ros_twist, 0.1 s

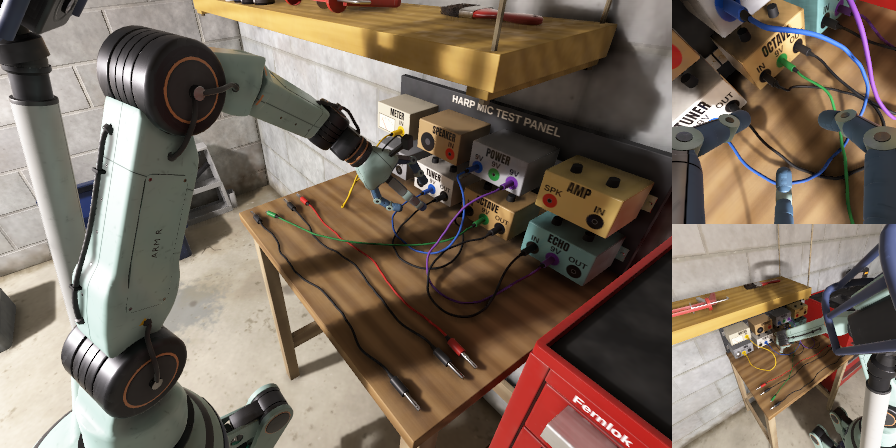R 582 72 90, 60 -40 -69, -80 -31 -52, 75, tips 0 -45 147, 40 23 146, -40 23 146. Base. Camera 96 -428 535, 40 70 -60, 84 -53 -6

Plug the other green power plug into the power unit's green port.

twist: {linear: {x: -0.047, y: 0.011, z: 0.018}, angular: {x: 0.00, y: 0.00, z: 0.00}}
gripper: {position: 0.075}
thumb: {thumb_x: 0.000, thumb_y: 0.000, thumb_z: 0.000}
index: {index_x: 0.000, index_y: 0.000, index_z: 0.000}
middle: {middle_x: 0.000, middle_y: 0.000, middle_z: 0.000}
cmd_vel: {linear: {x: 0.000, y: 0.000}, angular: {z: 0.00}}
